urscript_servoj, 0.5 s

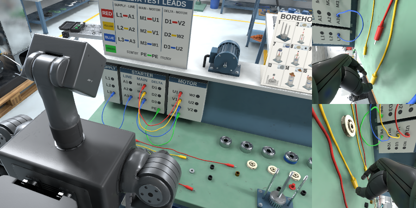R joints -12 -4 -30 118 -57 -81 7, 396 -150 30, 6 -64 -76, 100 2 6, 11, tips 12 22 104, 13 56 105, 5 37 62, -8 34 55, -18 33 50. L joints -19 15 -9 129 -31 -70 0, 391 301 30, 11 64 -76, -99 9 -6, 12, tips 13 -22 104, 13 -56 105, 5 -36 62, -8 -34 56, -18 -33 50. Torso joints 801. Base. Camera -260 -311 889, 75 25 -61, 33 -94 2
servoj([-0.2034, -0.0680, -0.5154, 2.0616, -0.9992, -1.4111, 0.1155]) # right
rq_move(219) # right
set_thumb([0.012, 0.022, 0.104]) # right
set_index([0.013, 0.056, 0.105]) # right
set_middle([0.005, 0.037, 0.062]) # right
set_ring([-0.008, 0.034, 0.055]) # right
set_little([-0.018, 0.033, 0.050]) # right
servoj([-0.3351, 0.2579, -0.1557, 2.2466, -0.5420, -1.2292, -0.0030]) # left
rq_move(218) # left
set_thumb([0.013, -0.022, 0.104]) # left
set_index([0.013, -0.056, 0.105]) # left
set_middle([0.005, -0.036, 0.062]) # left
set_ring([-0.008, -0.034, 0.056]) # left
set_little([-0.018, -0.033, 0.050]) # left
set_torso([0.801])
set_base([0.000, 0.000, 0.0000])

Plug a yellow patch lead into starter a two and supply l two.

servoj([-0.1921, -0.0331, -0.5251, 2.0061, -0.9654, -1.4047, 0.1622]) # right
set_index([0.012, 0.057, 0.105]) # right
set_middle([0.005, 0.037, 0.063]) # right
servoj([-0.3389, 0.2605, -0.1609, 2.1859, -0.5399, -1.1892, 0.0120]) # left
rq_move(219) # left
set_thumb([0.012, -0.022, 0.104]) # left
set_index([0.013, -0.057, 0.105]) # left
set_middle([0.005, -0.037, 0.062]) # left
set_little([-0.017, -0.033, 0.050]) # left
set_base([0.000, 0.000, 0.0001])
